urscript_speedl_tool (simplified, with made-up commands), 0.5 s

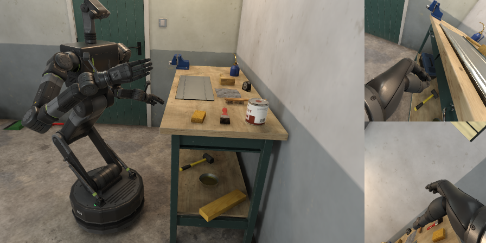R -173 222 1030, 61 -9 79, 73 -33 -60, 96, tips 15 -12 123, 21 106 124, 4 106 125, -13 107 122, -28 104 102. L -124 623 1647, 85 50 14, 23 -11 -97, 0, tips 15 -41 124, 23 -50 125, 6 -50 125, -10 -41 61, -21 -40 55. Camera 1210, 1 42 91, 100 -3 0

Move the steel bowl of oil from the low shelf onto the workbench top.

right: speedl(in_tool([-0.001, 0.001, 0.000, 0.00, 0.00, 0.00]), a=5)
right: rq_move(0)
right: set_thumb([0.000, 0.000, 0.000])
right: set_index([0.000, 0.000, 0.000])
right: set_middle([0.000, 0.000, 0.000])
right: set_ring([0.000, 0.000, 0.000])
right: set_little([0.000, 0.000, 0.000])
left: speedl(in_tool([-0.139, 0.035, 0.097, 0.04, -0.45, -0.16]), a=5)
left: rq_move(255)
left: set_thumb([0.000, 0.000, 0.000])
left: set_index([0.000, 0.000, 0.000])
left: set_middle([0.000, 0.000, 0.000])
left: set_ring([0.000, 0.000, 0.000])
left: set_little([0.000, 0.000, 0.000])
